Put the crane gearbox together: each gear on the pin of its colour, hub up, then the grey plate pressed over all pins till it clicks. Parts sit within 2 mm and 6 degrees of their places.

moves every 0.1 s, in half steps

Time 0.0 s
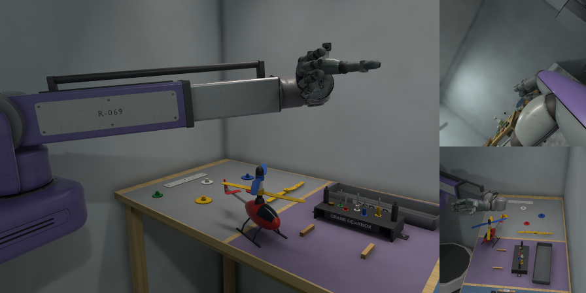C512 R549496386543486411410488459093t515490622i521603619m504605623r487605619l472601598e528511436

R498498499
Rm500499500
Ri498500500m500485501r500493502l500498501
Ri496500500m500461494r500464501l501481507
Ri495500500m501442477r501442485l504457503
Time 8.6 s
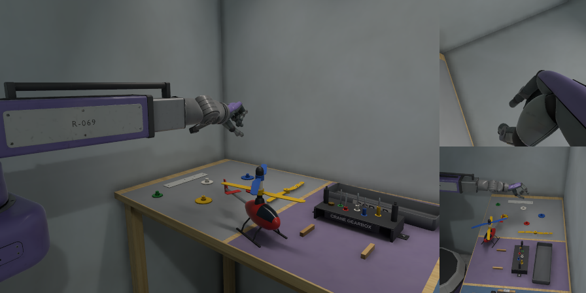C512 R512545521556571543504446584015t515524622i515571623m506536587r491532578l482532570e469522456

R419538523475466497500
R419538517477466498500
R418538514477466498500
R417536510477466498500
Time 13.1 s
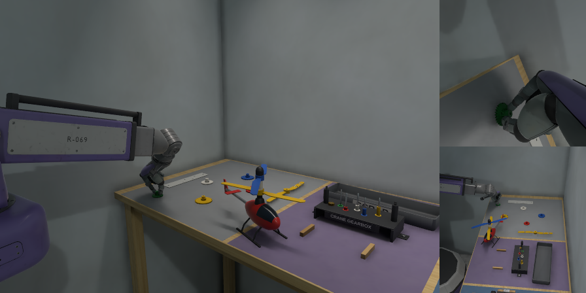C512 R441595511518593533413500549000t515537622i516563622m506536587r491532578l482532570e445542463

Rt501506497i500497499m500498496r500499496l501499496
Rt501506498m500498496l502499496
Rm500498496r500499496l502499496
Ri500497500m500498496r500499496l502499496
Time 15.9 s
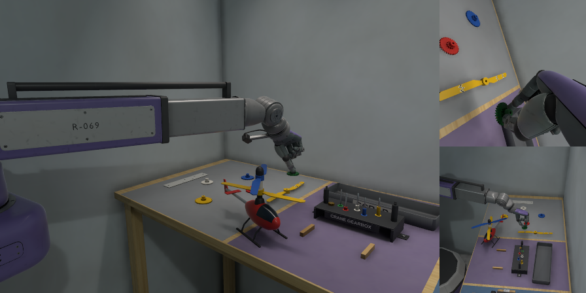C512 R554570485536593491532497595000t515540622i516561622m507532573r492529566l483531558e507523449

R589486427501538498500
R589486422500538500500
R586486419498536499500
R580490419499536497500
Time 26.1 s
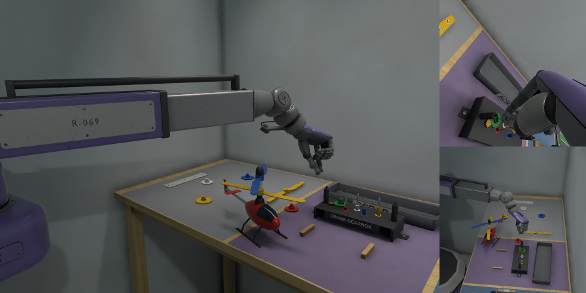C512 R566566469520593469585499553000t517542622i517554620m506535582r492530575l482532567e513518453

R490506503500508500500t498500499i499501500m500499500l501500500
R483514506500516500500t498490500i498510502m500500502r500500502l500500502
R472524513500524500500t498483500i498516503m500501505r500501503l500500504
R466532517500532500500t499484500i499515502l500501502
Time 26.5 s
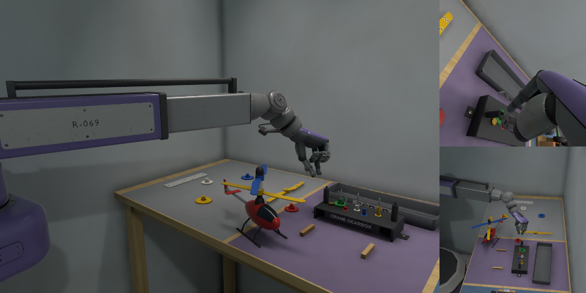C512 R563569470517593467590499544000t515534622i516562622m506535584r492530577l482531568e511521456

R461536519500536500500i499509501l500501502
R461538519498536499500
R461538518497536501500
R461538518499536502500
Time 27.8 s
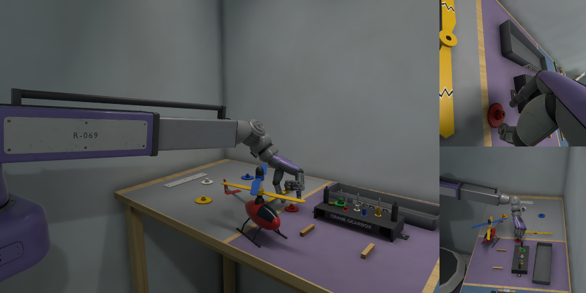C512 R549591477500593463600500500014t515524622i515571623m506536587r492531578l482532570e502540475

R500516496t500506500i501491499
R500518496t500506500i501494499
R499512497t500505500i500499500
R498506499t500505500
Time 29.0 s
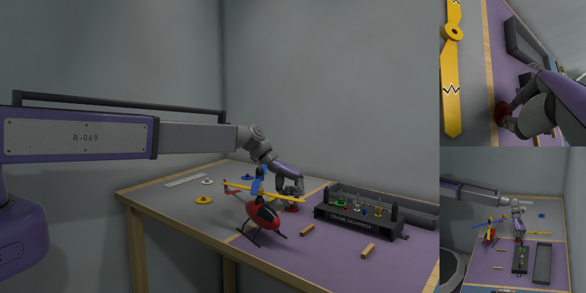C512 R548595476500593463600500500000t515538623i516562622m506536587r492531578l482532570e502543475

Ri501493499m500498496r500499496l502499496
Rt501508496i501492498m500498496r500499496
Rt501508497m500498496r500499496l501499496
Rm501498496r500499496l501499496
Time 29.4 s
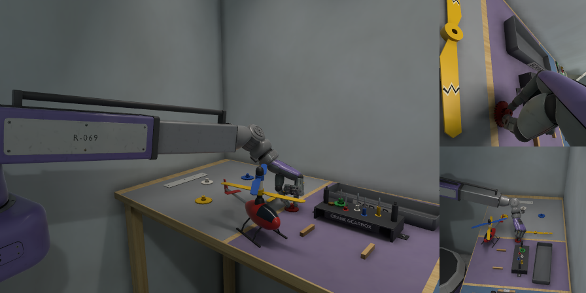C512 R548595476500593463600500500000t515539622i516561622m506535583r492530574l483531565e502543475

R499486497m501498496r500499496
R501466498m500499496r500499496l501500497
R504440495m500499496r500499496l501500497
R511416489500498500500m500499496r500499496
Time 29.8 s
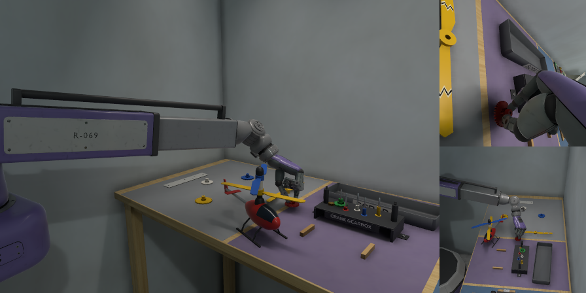C512 R549589476500593463600500500000t515539622i516561622m506534579r492529570l484531561e502538474

R522406481500494500500m500499496r500500496
R538408472500490500500m500499496
R553422460500486500500
R566436448500482500500m500500497r500500497l500501500
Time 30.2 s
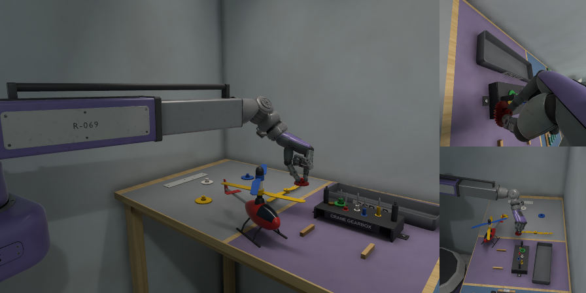C512 R556572471502593463600500506000t515539622i516561622m507533575r492529567l484530559e508523469

R575450443501480498500
R578462440503480499500
R578484440503480499500
R572508444501482498500
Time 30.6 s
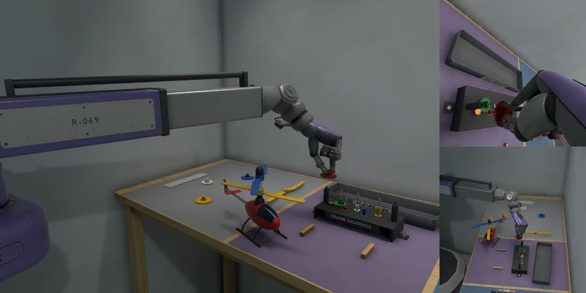C512 R572564460507593464598500520000t515539622i516561622m507533573r492529566l483531558e520517455

R555526456501486498500
R531536475501492498500
R512532490
R501516496
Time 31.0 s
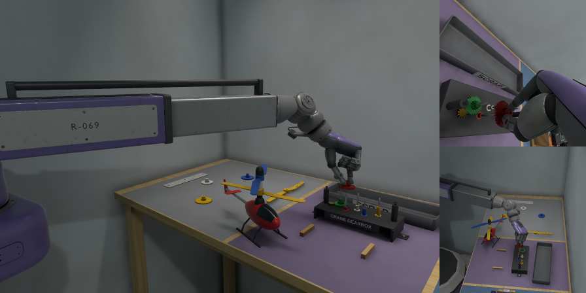C512 R580571454510593465596499527000t515539622i516561622m507533573r492529566l483531558e527522448

hold
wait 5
R498498499
hold
hold
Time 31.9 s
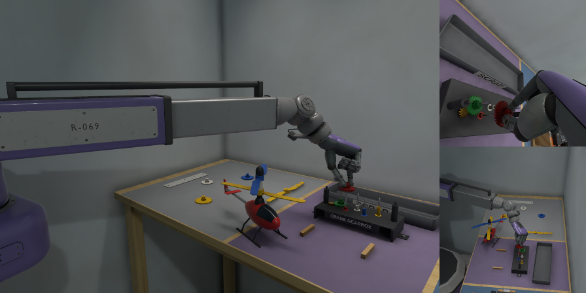C512 R580571454510593465596499527000t515539622i516561622m507533573r492529566l483531558e527523448

R498504499500498500500
R496510499498498499500
R496512499498498499500
R498508499
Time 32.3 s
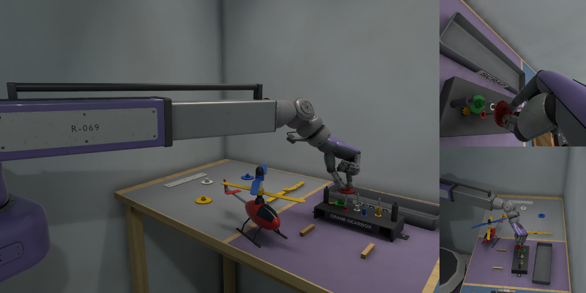C512 R579574454511593464596499528000t515539622i516561622m507533573r492529566l483531558e526524448

R500506500
R500508500
R498512499
R498518499
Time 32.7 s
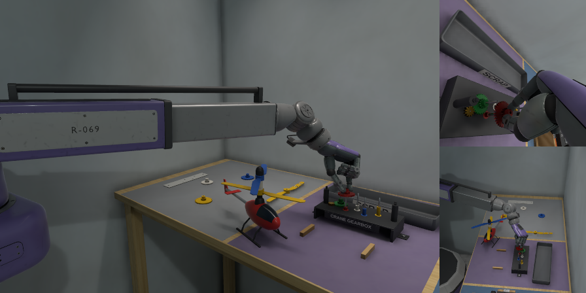C512 R580576454511593464596499528000t515539622i516561622m507533573r492529566l483531558e526526449

R499522497
R499526497
R498528499
R498526499
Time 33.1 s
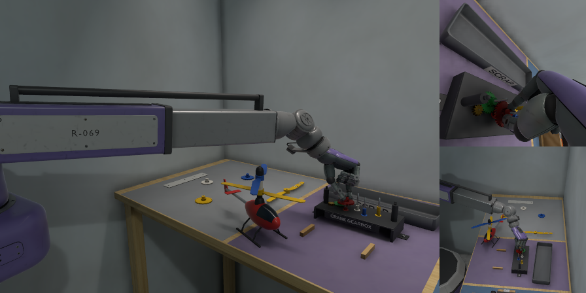C512 R580582454511593464596499528000t515539622i516561622m507533573r492529566l483531558e526531448

R498518499
R498512499
hold
hold
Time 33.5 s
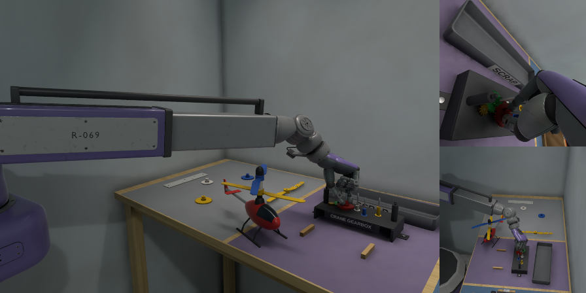C512 R580584454511593464596499528000t515539622i516561622m507533573r492529566l483531558e526534449

hold
R498500499t502505499i501494499
Rt500502500i500498500r500500499
Rt500499500i500501500r500501500l501500500
R501496498r499500500l500500499
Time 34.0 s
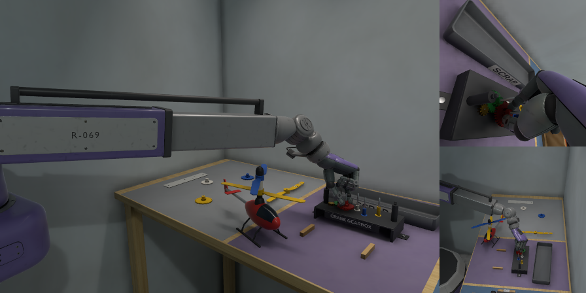C512 R580584454511593464596499528000t515539622i516562622m507533573r492529566l483531558e526534449

Ri500501500r500500499l499500500
R499494497t500499500i500501500r500499500l500500501
R498494499t500497500i500503500l500500501
R498488499t500491500i499508500m500501503r500500503l500500502
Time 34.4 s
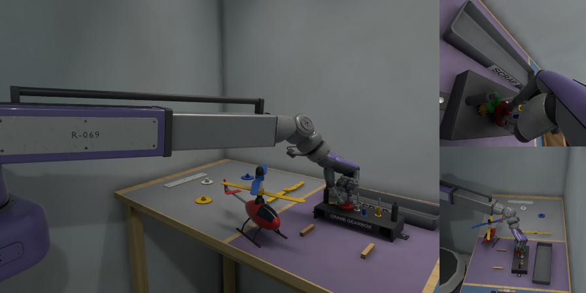C512 R580584454511593464596499528000t515537622i516564622m507533573r492528567l482531558e526533448

R498474499t500487500i499510501m500500506r500500503l501499506
R496454500m500501505r499503506l500500505
R485434511501494498500m500500507r499501504l500501504
R471424526501486498500m500501506r499501503l500501503
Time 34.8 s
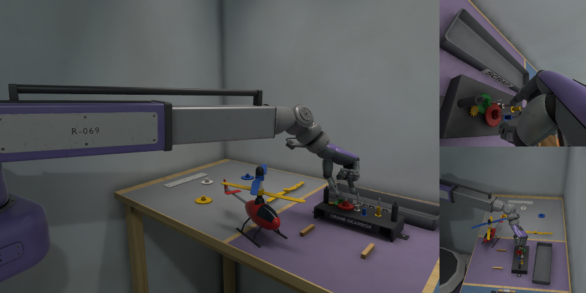C512 R579576455512593465596499529014t514525622i515574623m507534579r492530572l482531564e525527449

R447450544500474500500i500499500m500501505r500501503
R431480559498466499500i500498500m500501503r500501503l500501503
R421504569498462499500i500497500m500501502r500501503
R418510570501460498500i500498500m500501502r500501503l500501502
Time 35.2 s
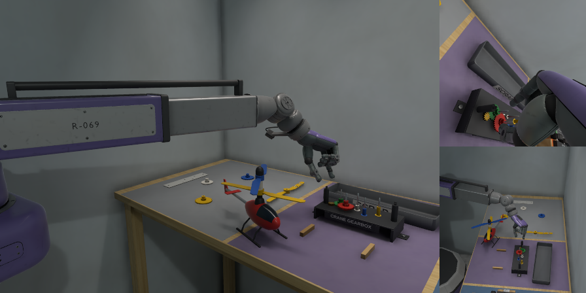C512 R567570466520592467588498548014t514524622i515572623m507535585r491531576l482532567e513522452

R418512570500460500500m500502502l500501504
R418512570500460500500r500500501l500500504
R421512569500462500500
R418512570500462500500
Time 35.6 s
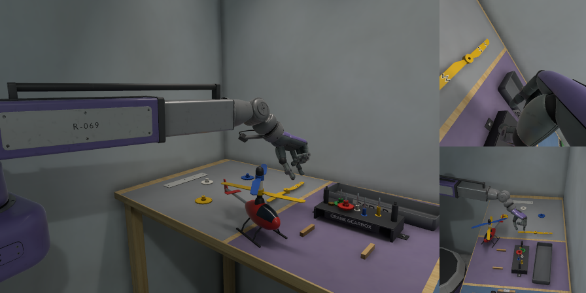C512 R551573480529592473571498570015t514524622i515571623m507536587r492532578l482532570e499524456

R421512569500460500500
R421512569500460500500
R421512569500460500500
R421512569500462500500
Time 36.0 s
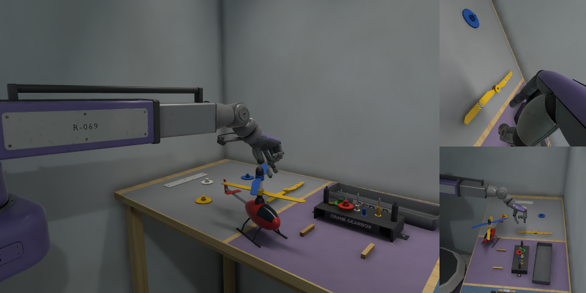C512 R535575495536591481549499587015t514524622i515571623m507536587r492531578l482532570e488526461

R421512569500460500500
R421512569500460500500
R422512567500460500500
R422512567502462501500
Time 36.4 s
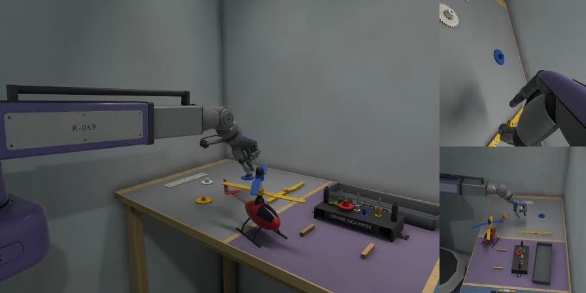C512 R519578509540591491524499597015t514524622i515571623m507536587r492531578l482532570e478529467

R421512569502462501500
R423512569500460500500
R423512569500460500500
R423512569500460500500
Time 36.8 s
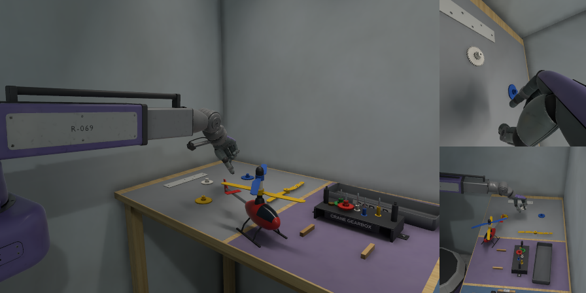C512 R503580523542591502497499600015t514524622i515571623m507536587r492531578l482532570e471531475

R423512569500460500500
R423512567500460500500
R427522564499462502500
R436532557499468502500
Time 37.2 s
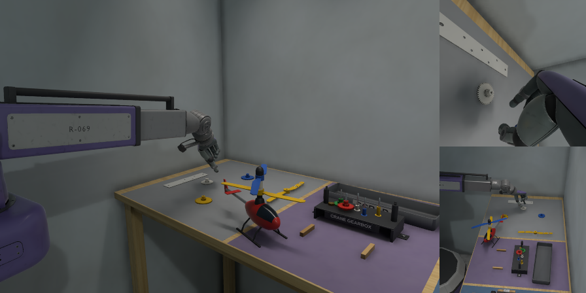C512 R488583537541590512471500596015t514524622i515571623m507536587r492531578l482532570e465533484

R458540538499478502500
R482540515
R497528501
R501510498502500501500
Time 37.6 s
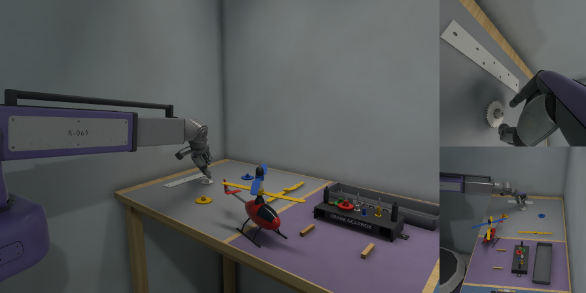C512 R482591542539591515462501592015t514524622i515571623m507536587r492531578l482532570e463540489

hold
hold
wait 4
R501496496
hold
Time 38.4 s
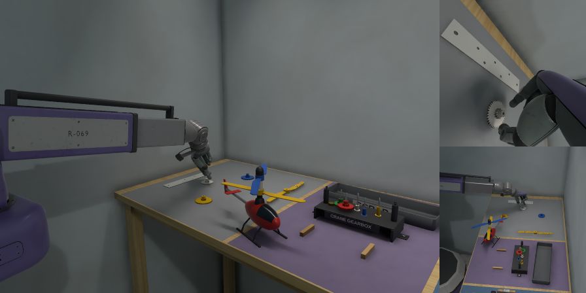C512 R482591542539591516462500592015t514524622i515571623m507536587r492531578l482532570e463540489

R501498498
hold
hold
R501506498t501503500i501493499
R500514500t501505500i501492499
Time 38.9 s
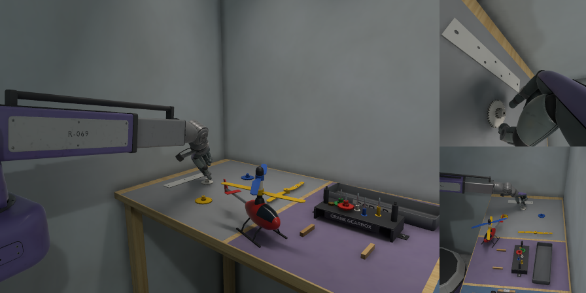C512 R482592542539591516462500592012t515525622i515567623m507536587r492531578l482532570e463540489

R500518500
R500514500t500504500i500499500
R501506498t500504500
Rt500504500
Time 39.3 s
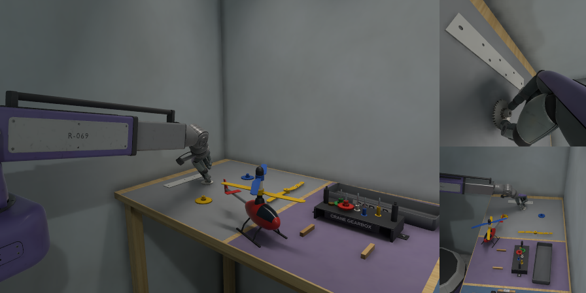C512 R482595542539591516462500592005t515530622i516564622m507536587r492531578l482532570e463543489

Rt500504500i500499500
Rt500505500
R501498498t500505500i500498500
Ri501496499
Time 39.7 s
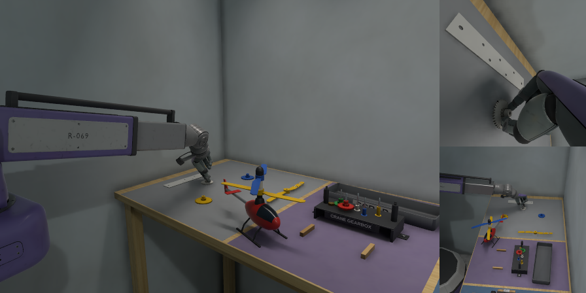C512 R482595542539591516462500592000t515536622i516563622m507536587r492531578l482532570e463543489

Rt500504500i501495499
Rt499504500i500497499
Rt500502499i499504501
Rt501507497i500499500m500498496r500499496l501500497
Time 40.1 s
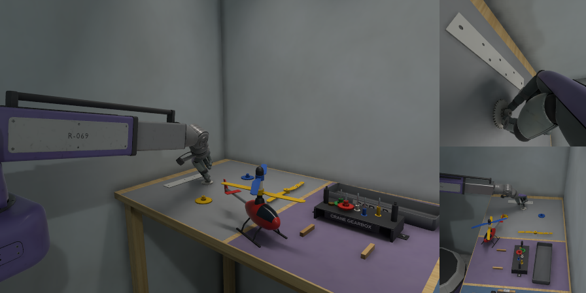C512 R482595542539591516462500592000t515538622i516563622m507537587r492531578l482532570e464543489

Rt501506497i500497500l502499496
Rt501506498i501494499m500498496r500499496
Rt500506498i501493498m500498496r500499496l501499496
R501486498t500507498i501494499m500498496r500499496l501499496
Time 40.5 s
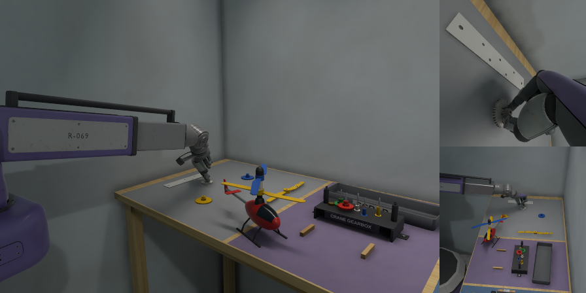C512 R482595542539591516462500592000t516539621i516562622m507535582r492530574l483531565e464543489

R501462496m500498496r500499496l501499496
R514438486500502500500t500506498i501496499m500499496r500499496l501500497
R533424468500508500500t499504499i500497499m500499496r500499496
R555428450500514500500r500500497l500501500
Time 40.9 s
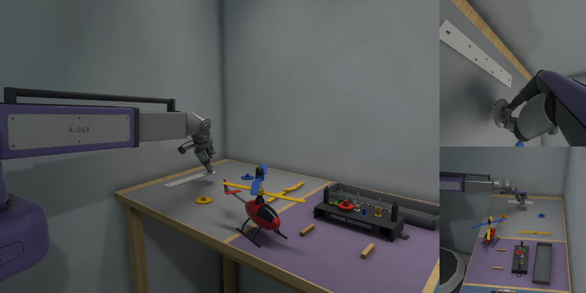C512 R487583539540591515465500594000t515539622i516562622m506534579r492529570l483530561e465535487

R574446434500518500500t500504499l500501502
R583468426500520500500t500505498m500500499r500501499
R588480424500520500500
R586486423500520500500
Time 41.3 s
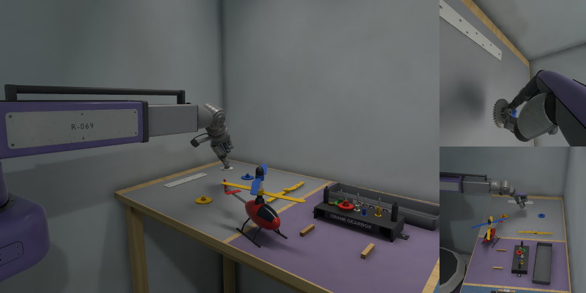C512 R504577524541591509478500597000t515540621i516562622m506534578r492530570l483531562e475528476

R586488423501520498500t500504499
R587488422501522498500
R589486422500522500500t501505498i501496499
R589486422498522499500t501506498
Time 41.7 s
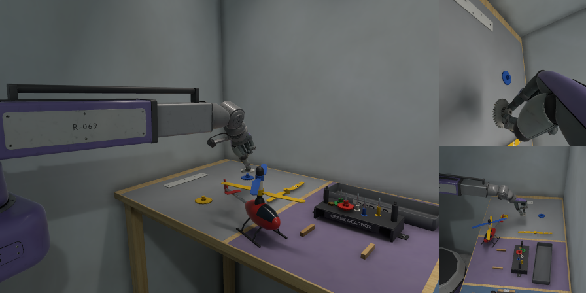C512 R521575509541591504492499600000t515540621i516562622m506534578r492530570l483531562e486526464

R589488422498522499500i501495499
R587488422500522500500t500505499i500496499
R586486423501520498500i500495499
R586486423499520497500
